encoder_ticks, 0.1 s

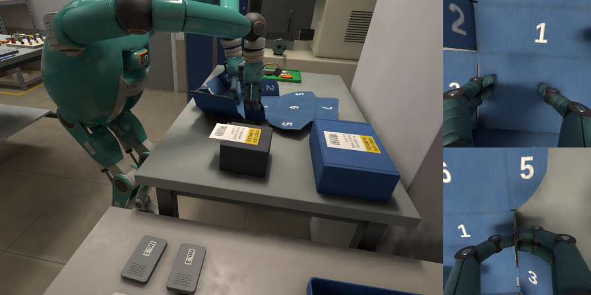R joints 128 45 -99 66 -74 76 -44, 656 -113 898, 14 -1 -99, -1 -100 1, 0, tips 0 -10 129, 12 5 130, -12 6 131. L joints 134 44 -105 93 -84 66 -14, 567 36 870, 25 3 -97, -1 -100 -3, 74, tips 0 44 145, 12 -45 146, -12 -49 145. Torso joints 381. Base. Camera 822 -882 1246, -28 79 -54, 93 35 3
3502,2555,924,2794,1204,2909,1553,0,0,-10,129,12,5,130,-12,6,131,3573,2544,857,3110,1089,2795,1886,74,0,44,145,12,-45,146,-12,-49,145,381,0,0,2048

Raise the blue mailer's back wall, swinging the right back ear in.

3527,2615,911,2937,1151,2852,1649,0,0,-1,124,12,-1,126,-12,-1,127,3560,2532,846,3104,1080,2790,1891,74,0,46,146,12,-46,146,-12,-45,147,380,0,0,2048
